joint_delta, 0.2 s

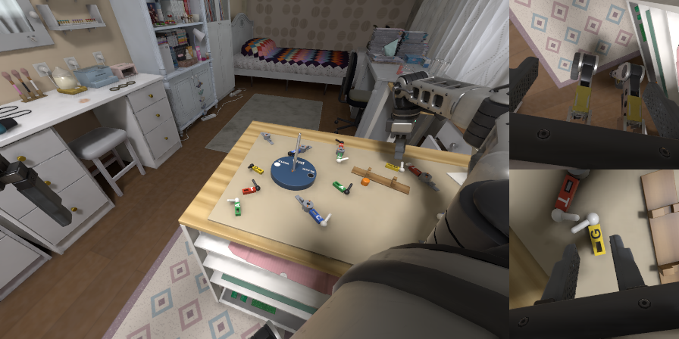R joints 81 84 -90 46 -99 94 126, 252 -726 74, -29 -8 -95, -27 96 0, 33. L joints 110 42 -90 112 -71 97 -108, 378 142 228, 0 0 -100, 0 -100 0, 110. Torso joints 350. Base. Head -34 41. Camera 109 -48 441, 62 -43 -66, -57 -82 0

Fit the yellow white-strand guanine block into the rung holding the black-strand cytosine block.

R470501491504530466506500 B500500500 E501500
